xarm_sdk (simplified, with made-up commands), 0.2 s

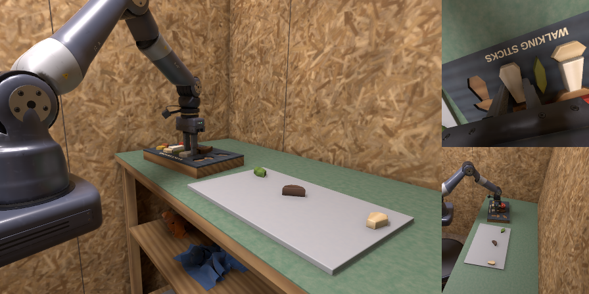R 583 88 58, 0 0 -100, 14 99 0, 29. Camera -89 -609 286, 75 62 -22, 64 -77 0
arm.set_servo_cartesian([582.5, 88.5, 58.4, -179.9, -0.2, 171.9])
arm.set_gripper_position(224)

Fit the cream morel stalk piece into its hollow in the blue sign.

arm.set_servo_cartesian([582.1, 88.3, 55.7, -179.8, -0.3, 171.9])
arm.set_gripper_position(158)
